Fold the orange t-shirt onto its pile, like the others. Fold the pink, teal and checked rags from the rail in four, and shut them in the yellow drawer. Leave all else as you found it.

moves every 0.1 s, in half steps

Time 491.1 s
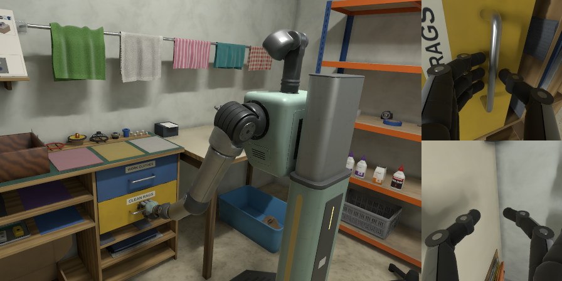C517 R522599667440536571476407528031t500475645i523602629m500524647r477603629e612628576 L424703586439541568527591469019t500519645i523483647m500483647r477483647e497629482

Lt500495500i500505500m500506500r500505500
Lt500495500i500505500m500506500r500505500
Lt500495500i500505500m500506500r500505500
Lt500495500i500505500m500506500r500505500
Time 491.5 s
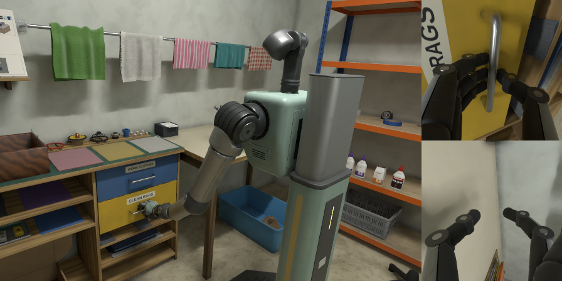C517 R522599667440536571476407528031t500475645i523602629m500524647r477603629e612628576 L424703586439541568527591469007t500514645i523489647m500489647r477488647e497629482

Lt500495500i500505500m500506500r500505500
Lt500495500i500505500r500506500
Lt500495500i500505500
Lt500495498i500503499m500504499r500503499
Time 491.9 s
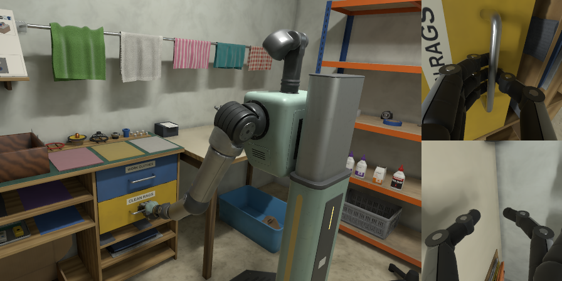C517 R522599667440536571476407528031t500475645i523602629m500524647r477603629e612628576 L424703586439541567527591469000t500509645i523494647m500494647r477494647e497629482

Lt500490495i500505498m500507497r500505498
Lt500494497i500502499m500506498r500502499
Lt500487493i500506497m500510496r500505497
Lt500479488i500509495m500514493r500509495
Li500509495
L503496497m500514493r500508496
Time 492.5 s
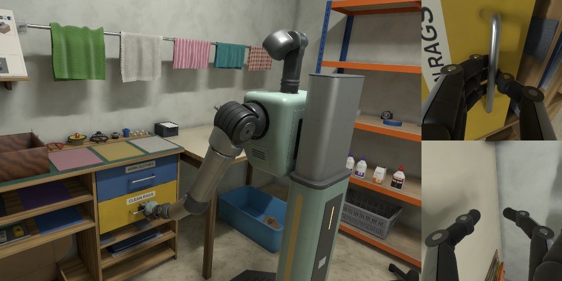C517 R522599667440536571476407528031t500475645i523602629m500524647r477603629e612628576 L424704586439541567527591469000t500506644i523498645m500494647r477499644e496629482

L507496493
L510496487m500515493
L512496486
L513496485
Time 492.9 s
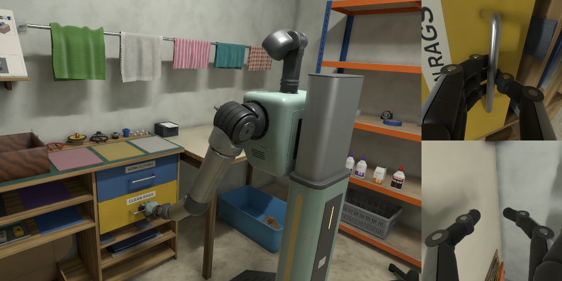C517 R522600667440536571476407528031t500475645i523602629m500524647r477603629e612628576 L424704586439541568527591470000t500506644i523498645m500494647r477498645e497629481

L516496482i500508496
L519496479t500480488
L520496478
L519496479
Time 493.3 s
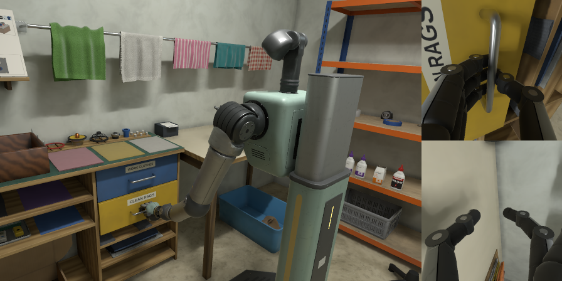C517 R522599667440536571476407528031t500475645i523602629m500524647r477603629e612628576 L426704584438541568527591470000t500506644i523498645m500494647r477498645e498630478

L516496482
L512496486
L510496490
L510496490
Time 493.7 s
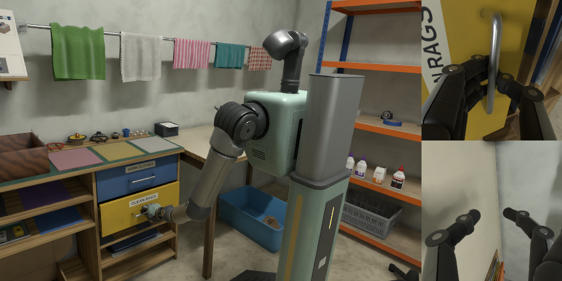C517 R522599667440536571476407528031t500475645i523602629m500524647r477603629e612628576 L428704581438541567527591469000t500506644i523501644m500494647r477501643e499631475

L510496490
L512496489
L512496489
L512496489
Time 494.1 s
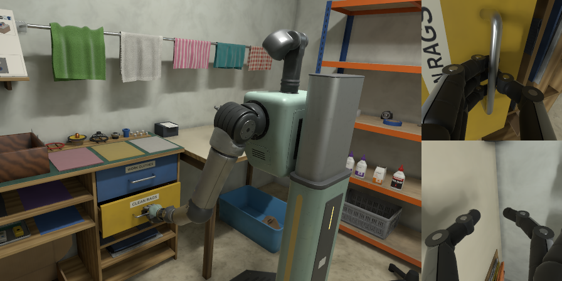C517 R522599667440536571476407528031t500475645i523602629m500524647r477603629e612628576 L430704579438541567527591470000t500505643i523501643m500494647r477501643e500632472

L510496490
L510494490
L510494490
L512496489
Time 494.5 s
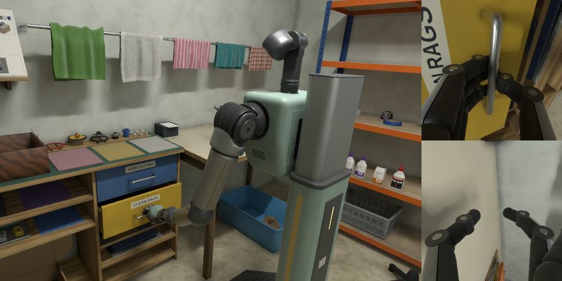C517 R522599667440536571476407528031t500475645i523602629m500524647r477603629e612628576 L432704577438541567527591469000t500505643i523501643m500494647r477502643e501632470

L512496489
L512494489
L510494490
L510496490
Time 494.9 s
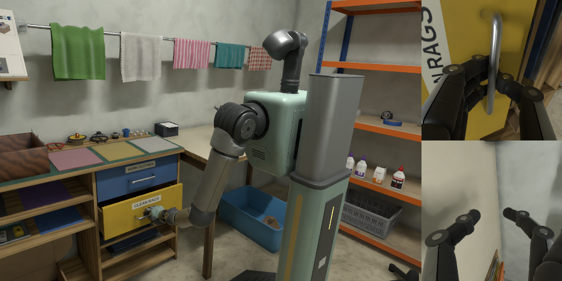C517 R522599667440536571476407528031t500475645i523602629m500524647r477603629e612628576 L433704576438541567527591469000t500505643i523501643m500494647r477502643e502633467

L510496490
L512494489
L512494489
L510496490
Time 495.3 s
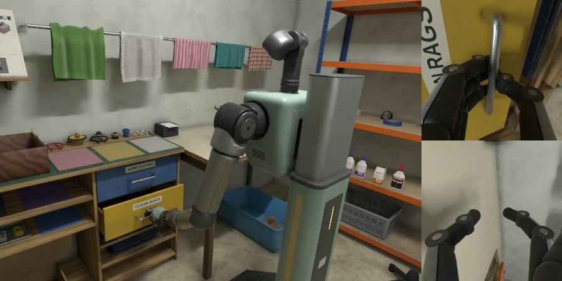C517 R522599667440536571476407528031t500475645i523602629m500524647r477603629e612628576 L435704574438541567527591469000t500505643i523501643m500494647r477502643e503633465

L510496490
L512494489
L512494489
L510496490
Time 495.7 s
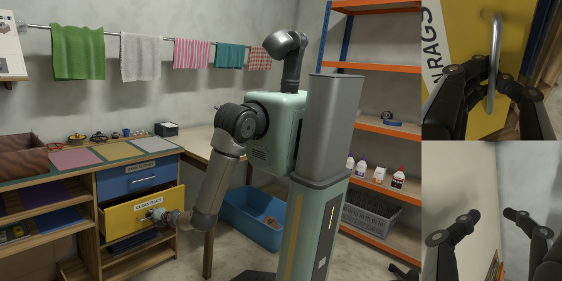C517 R522599667440536571476407528031t500475645i523602629m500524647r477603629e612628576 L437704572438541567527591470000t500505643i523501643m500494647r477502643e504633462

L510496490
L512494489
L512494489
L510496490
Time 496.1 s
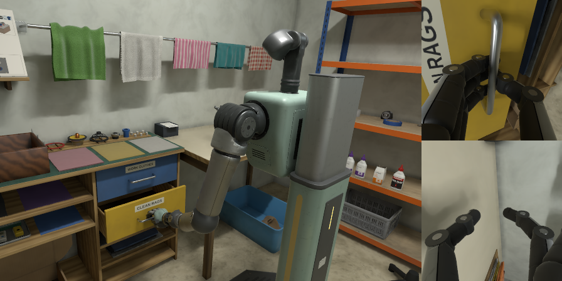C517 R522599667440536571476407528031t500475645i523602629m500524647r477603629e612628576 L438704570438541567527591469000t500505643i523501643m500494647r477502643e505634460

L510496490
L512496489
L512494489
L510494490
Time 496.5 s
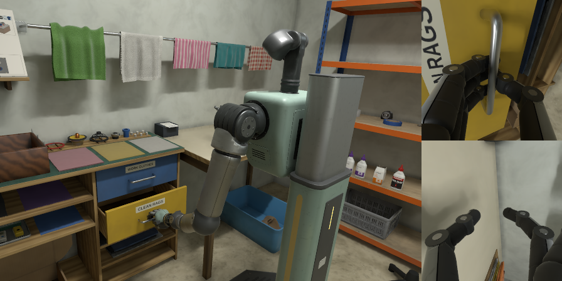C517 R522599667440536571476407528031t500475645i523602629m500524647r477603629e612628576 L440704568438541567527591469000t500505643i523501643m500494647r477502643e506634458

L510496490
L510496490
L512494489
L512494489
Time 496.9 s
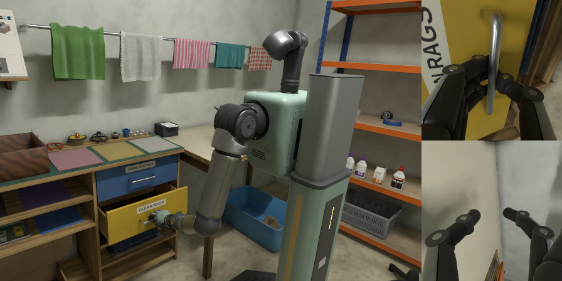C517 R522599667440536571476407528031t500475645i523602629m500524647r477603629e612628576 L442704566438541567527591470000t500505643i523501643m500494647r477502643e507634456

L512496489
L510496490
L510496490
L512494489500502500500
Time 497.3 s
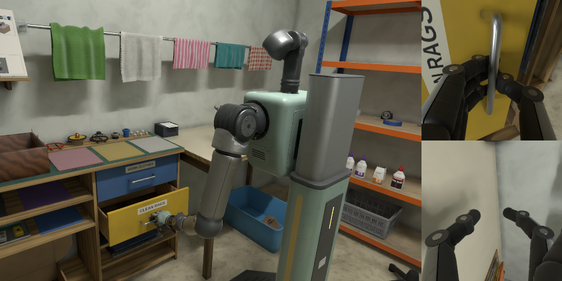C517 R522599667440536571476407528031t500475645i523602629m500524647r477603629e612628576 L443704564438541567527591470000t500505643i523501643m500494647r477502643e508634454

L512494489
L510496490
L510496490
L512494489
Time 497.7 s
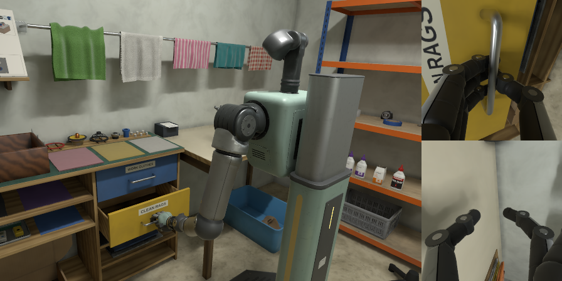C517 R522599667440536571476407528031t500475645i523602629m500524647r477603629e612628576 L445704563439541568527591469000t500505643i523501643m500494647r477502643e509634452

L512494489
L510496490
L510496490
L512494489
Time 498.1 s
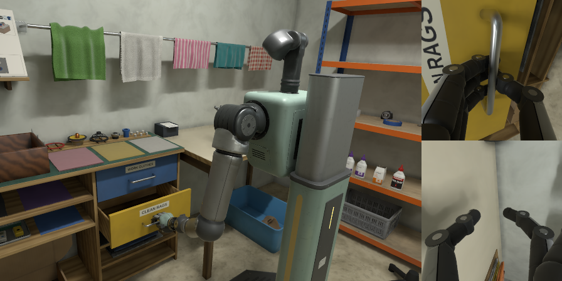C517 R522599667440536571476407528031t500475645i523602629m500524647r477603629e612628576 L446704561439541568527591469000t500505643i523501643m500494647r477502643e510633450

L512494489
L512496489
L510496490
L510494490
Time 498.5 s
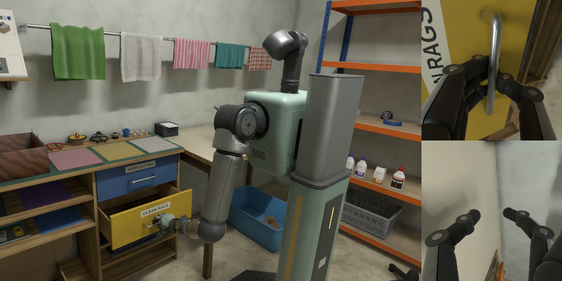C517 R522599667440536571476407528031t500475645i523602629m500524647r477603629e612628576 L448704559439541568527591469000t500505643i523501643m500494647r477502643e511633448

L510494490
L512496489
L512496489
L512494489
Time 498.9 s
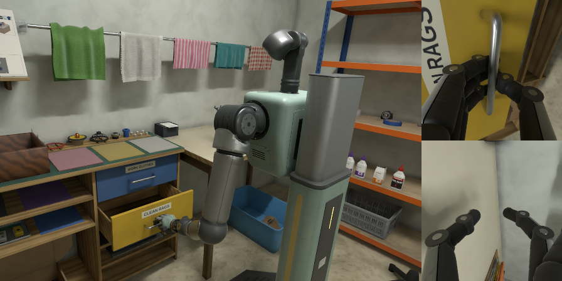C517 R522599667440536571476407528031t500475645i523602629m500524647r477603629e612628576 L450704557439541568527591469000t500505643i523501643m500494647r477502643e512633446

L510494490
L510496490
L512496489
L512494489
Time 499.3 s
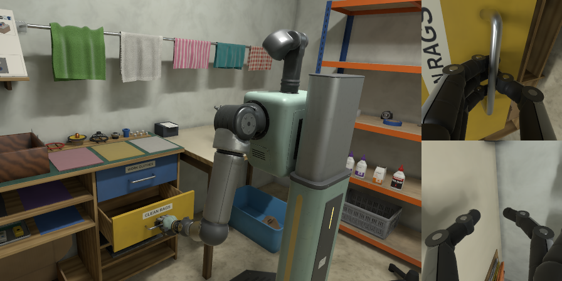C517 R522599667440536571476407528031t500475645i523602629m500524647r477603629e612628576 L451704555439541568527591469000t500505643i523501643m500494647r477502643e513633444

L512494489
L510494490
L510494490
L510496490
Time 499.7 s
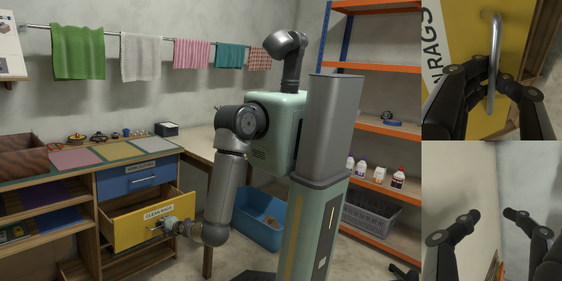C517 R522599667440536571476407528031t500475645i523602629m500524647r477603629e612628576 L453704553439541568527591469000t500505643i523501643m500494647r477502643e514632442

L512496489
L512494489
L512494489
L510494490
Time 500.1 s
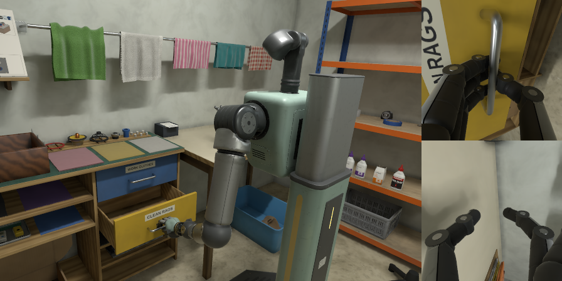C517 R522599667440536571476407528031t500475645i523602629m500524647r477603629e612628576 L455704551439541568527591469000t500505643i523501643m500494647r477502643e515632440

L510494490
L510496490
L510496490
L512494489
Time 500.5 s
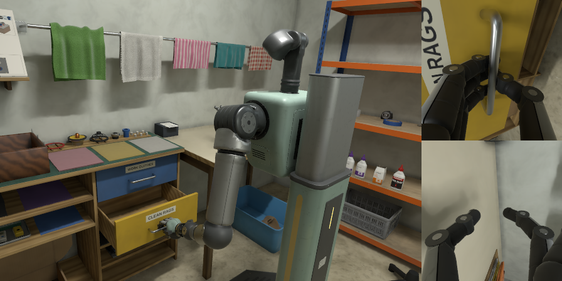C517 R522599667440536571476407528031t500475645i523602629m500524647r477603629e612628576 L456704550439541568527591469000t500505643i523501643m500494647r477502643e516632439

L512494489
L510494490
L510494490
L512496489
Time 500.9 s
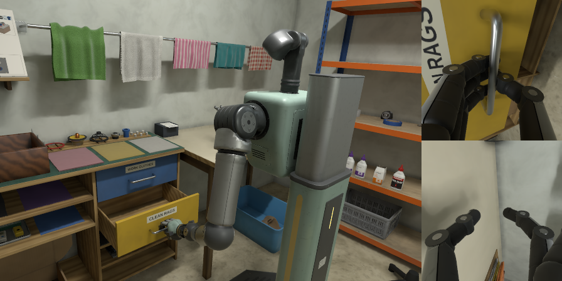C517 R522599667440536571476407528031t500475645i523602629m500524647r477603629e612628576 L458704548439541568527591469000t500505643i523501643m500494647r477502643e516631437

L512496489
L510494490
L510494490
L510494490
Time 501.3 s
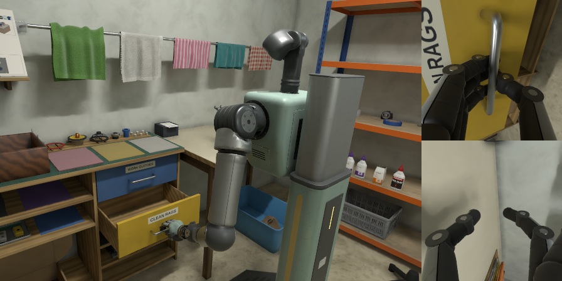C517 R522599667440536571476407528031t500475645i523602629m500524647r477603629e612628576 L459704546439541568527591469000t500505643i523502643m500494647r477502643e517631435

L512494489
L512494489
L512494489
L510494490
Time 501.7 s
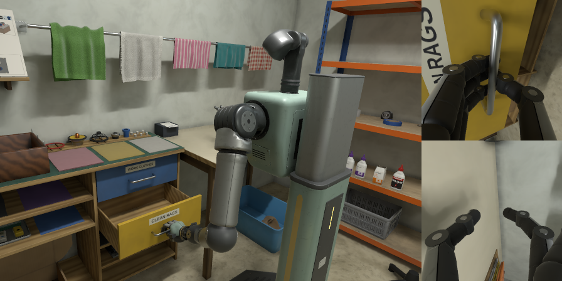C517 R522599667440536571476407528031t500475645i523602629m500524647r477603629e612628576 L461704544439541568527591469000t500505643i523502643m500494647r477502643e518630434

L510494490
L510496490
L512496489
L510494490
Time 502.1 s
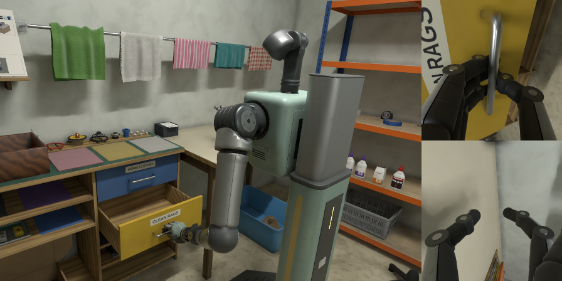C517 R522599667440536571476407528031t500475645i523602629m500524647r477603629e612628576 L463704542439541568527591469000t500505643i523501643m500493647r477502643e519630432

hold
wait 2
L504494499
L507496496
L509496492
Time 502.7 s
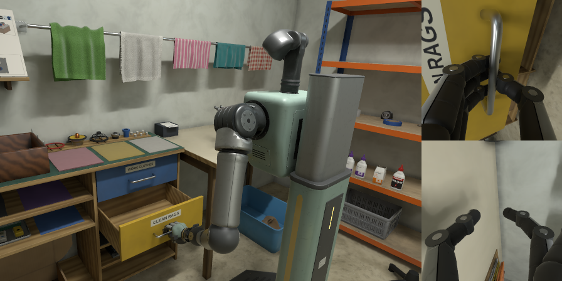C517 R522599667440536571476407528031t500475645i523602629m500524647r477603629e612628576 L464704541439541568527591469000t500505643i523502643m500494647r477502643e520630432

L510494490
L512494489
L512496489
L512496489
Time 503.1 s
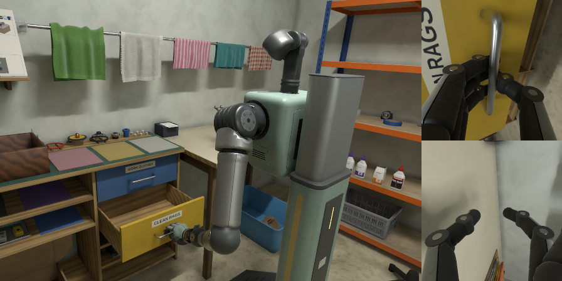C517 R522599667440536571476407528031t500475645i523602629m500524647r477603629e612628576 L465704539439541568527591469000t500505643i523502643m500494647r477502643e521629430

L510494490
L510494490
L512496489
L512494489
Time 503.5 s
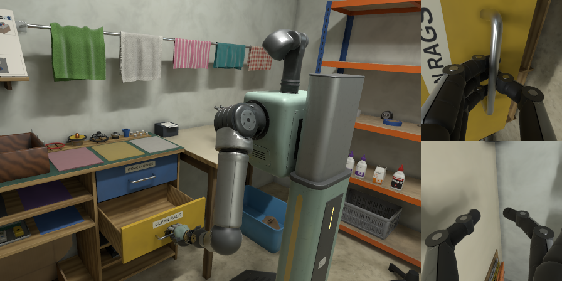C517 R522599667440536571476407528031t500475645i523602629m500524647r477603629e612628576 L467704538439541568527591469000t500505643i523502643m500494647r477502643e522629429

L512494489
L512494489
L511494492
L511494492
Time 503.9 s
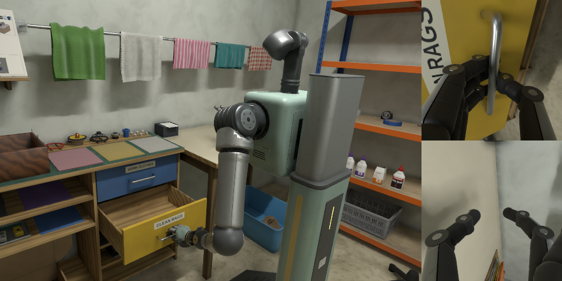C517 R522599667440536571476407528031t500475645i523602629m500524647r477603629e612628576 L469704536439541568527591469000t500505643i523502643m500494647r477502643e523628427

L512494489
L512494489
L512494489
L513494490
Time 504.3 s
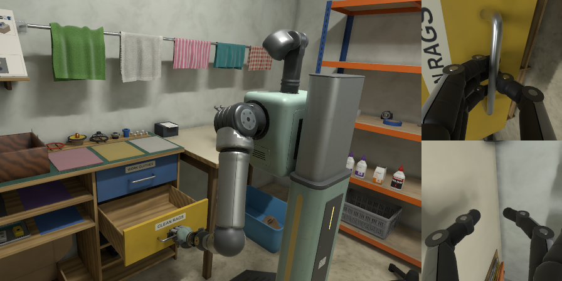C517 R522599667440536571476407528031t500475645i523602629m500524647r477603629e612628576 L470704534439541568527591469000t500505643i523502643m500494647r477502643e523627426

L513494490
L511494492
L510494490
L510494493
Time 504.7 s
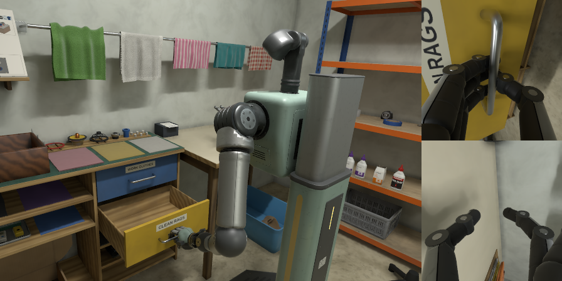C517 R522599667440536571476407528031t500475645i523602629m500524647r477603629e612628576 L472704532439541568527591469000t500505643i523502643m500494647r477502643e524627424

L507494496
hold
hold
L501498499
hold
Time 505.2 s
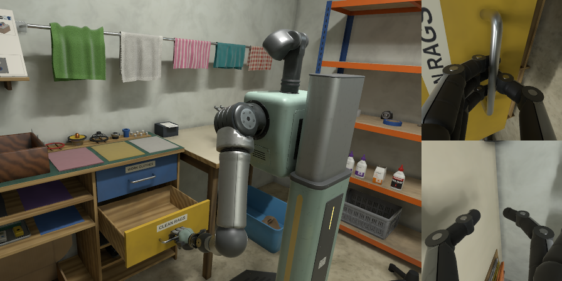C517 R522599667440536571476407528031t500475645i523602629m500524647r477603629e612628576 L472704532439541568527591470000t500505643i523502643m500493648r477503643e524627424

Lt500481489
hold
L501498499
hold
L501498499
Lt500483489m500515493r500503499
Lt500487492i500503499m500512495r500502499
Lt500496497i500501500m500503499r500501500
Lt500503500i500499500m500498501r500499500
Lt500503500m500497501
Lt500503500i500498500m500497500r500498500
hold
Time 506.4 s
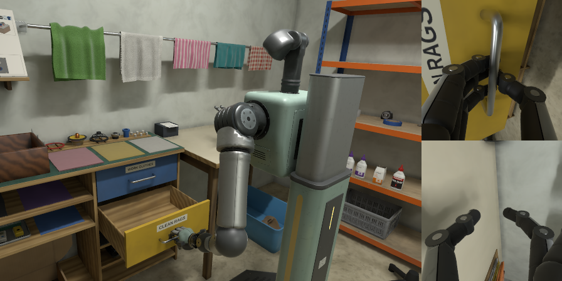C517 R522599667440536571476407528031t500475645i523602629m500524647r477603629e612628576 L472704532439541568527591469001t500508643i523501643m500490648r477502643e524627424

Lt500502500i500497500m500497500r500497500
Lt500506500i500490501m500494499r500490501
Lt500510501i500485502m500492499r500485502
Lt500513501i500483503m500491499r500483503
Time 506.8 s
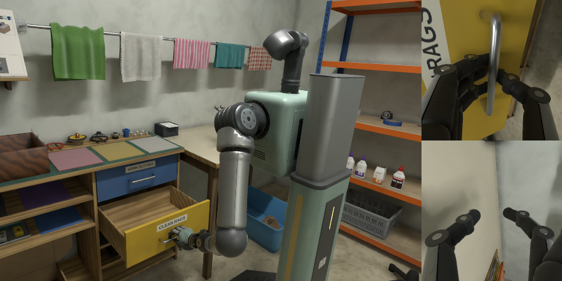C517 R522599667440536571476407528031t500475645i523602629m500524647r477603629e612628576 L472704532439541568527591469010t500512643i523493644m500485648r477493644e524627424

Li500487502r500486502
Lt500507501r500491502
Lt500503501i500496501m500497500
Lm500497500
Lt500499500m500499500r500500501
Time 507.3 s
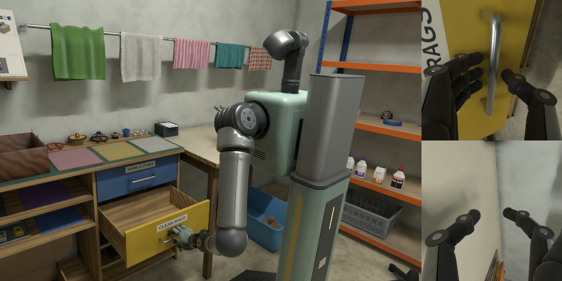C517 R522599667440536571476407528031t500475645i523602629m500524647r477603629e612628576 L472704532439541568527591469025t500523645i523480646m500480646r477480646e525627424

L501496499t500499500
L504494499501500499500t500501500i500498500m500497500r500498500
L507492496t500505500i500495500m500495500r500494500
L510492490t500501500i500499500m500499500r500498500
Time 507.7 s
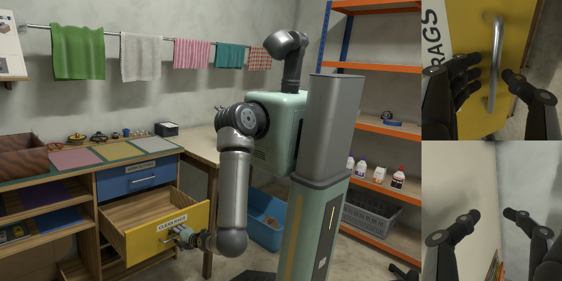C517 R522599667440536571476407528031t500475645i523602629m500524647r477603629e612628576 L473703531439541568528591470028t500523645i523478647m500477646r477478647e525626423

L510492487t500504500i500497500m500497500r500496500
L510492487t500502500i500499500m500499500r500499500
L510492487t500505500i500495500m500496500r500496500
L510492487m500496500r500496500
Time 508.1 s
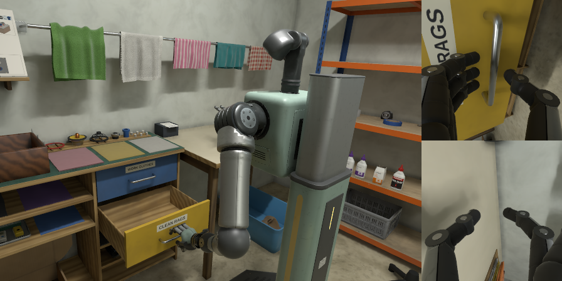C517 R522599667440536571476407528031t500475645i523602629m500524647r477603629e612628576 L475702528439541568528591470036t500527645i523474647m500474647r477474647e526625421

L510494487m500497500
L510494490
L510492490
L509490489
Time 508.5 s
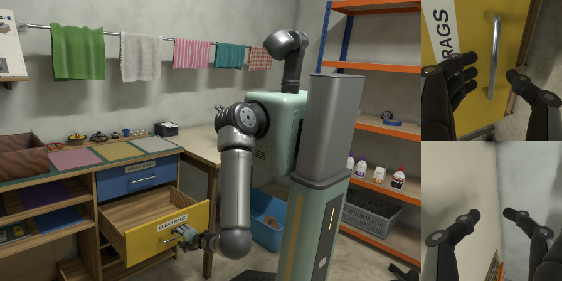C517 R522599667440536571476407528031t500475645i523602629m500524647r477603629e612628576 L477700526439541568528591470040t500529645i523472647m500472647r477472647e527623418

L510492487
L509492489
L509492492
L507492490
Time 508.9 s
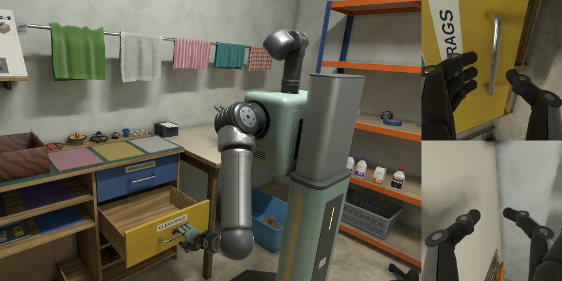C517 R522599667440536571476407528031t500475645i523602629m500524647r477603629e612628576 L479699524439541568528591470040t500529645i523472647m500472647r477472647e528622416

L506494492
L504494493
L503496497
hold
hold
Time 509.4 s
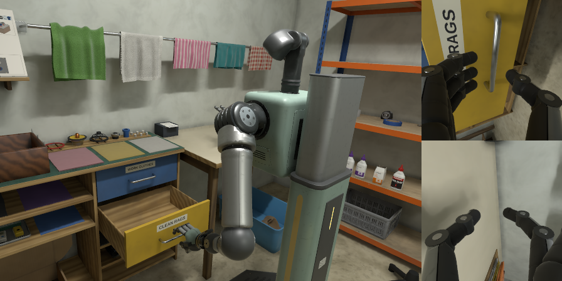C517 R522599667440536571476407528031t500475645i523602629m500524647r477603629e612628576 L480698523439541568528591470040t500529645i523472647m500472647r477472647e528621415

L501498499
R501492499e500494500 L501492499e496494499
R501484499e500486500 L500486500e494486500
R501478499e500478500 L500480500e499480501
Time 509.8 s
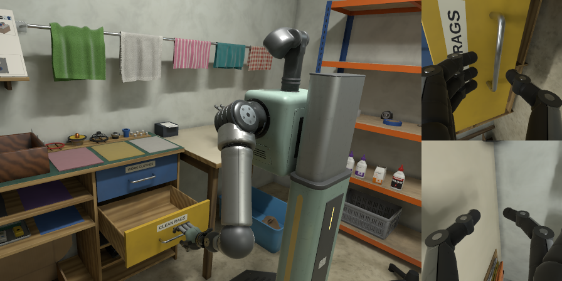C517 R522598667440536571476407528031t500475645i523602629m500524647r477603629e612627576 L480696523439541568528591470040t500529645i523472647m500472647r477472647e527620415

R501472499e501472499 L501472499e500472500
R501466499e501466499 L501466499e500466500
R501458499e500460500 L500458500e500460500
R500452497e496458501 L500454500e500458497
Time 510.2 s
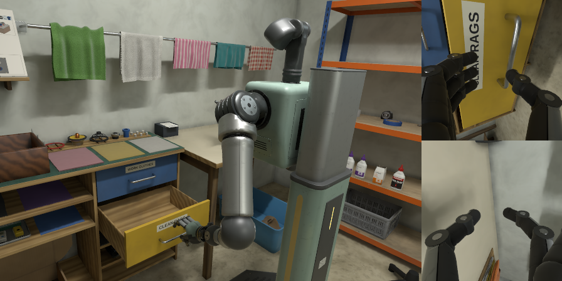C517 R522589667440536571476407528031t500475645i523602629m500524647r477603629e612619576 L480688523439541568528591470040t500529645i523472647m500472647r477472647e527612415

R501446499e493458504 L500448500e500454494
R501448499e494458503 L500450497e499456496
R501458499e500460500 L501458499e499458499
R501458499e500460500 L501458499e500460500
